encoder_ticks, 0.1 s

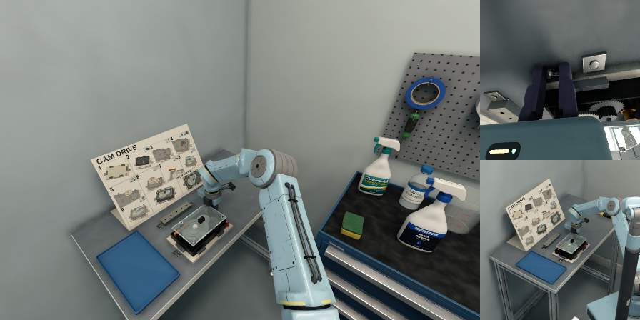R joints 18 59 35 77 -55 65 -111, 680 5 13, 0 0 -100, -88 -47 0, 17. Torso joints 522. Base. Camera 23 152 682, 79 -31 -53, -37 -93 0
2256,2722,2448,2926,1425,2786,785,17,522,0,0,2048

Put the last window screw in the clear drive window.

2251,2716,2439,2921,1438,2789,836,0,522,0,0,2048
